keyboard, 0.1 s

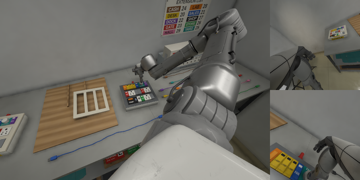R 29 555 669, -2 100 5, -27 -5 96, 76, tips 11 4 133, 26 97 136, 7 96 135, -11 44 71. L -622 332 -311, 0 100 0, 79 0 -61, 104, tips 9 10 133, 25 -112 135, 6 -113 135, -11 -113 131. Base. Head -52 46. Camera 642, 0 72 70, 100 0 0

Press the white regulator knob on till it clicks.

R> f4 s1 x1 L> s1
